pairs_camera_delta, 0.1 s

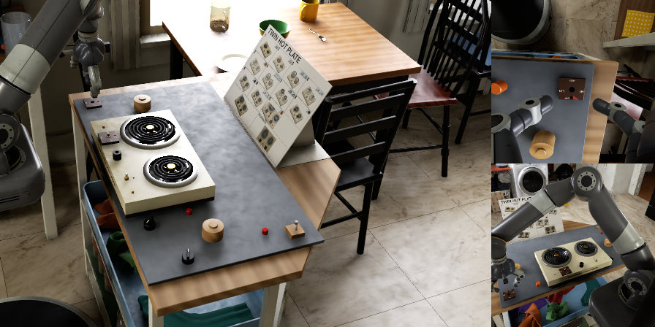R -500 -250 2140, -10 78 62, -39 -60 70, 61, tips 0 -43 168, 30 125 157, 0 41 170, -30 125 157. Base. Camera 2050, 8 -80 -59

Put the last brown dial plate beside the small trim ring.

position x=-1 y=+17 z=+13 rotation rx=+0.8 ry=+0.0 rz=-0.1 thumb thumb_x=+0 thumb_y=+0 thumb_z=+0 index index_x=+0 index_y=-1 index_z=+0 middle middle_x=+0 middle_y=+0 middle_z=+0 ring ring_x=+0 ring_y=-1 ring_z=+0
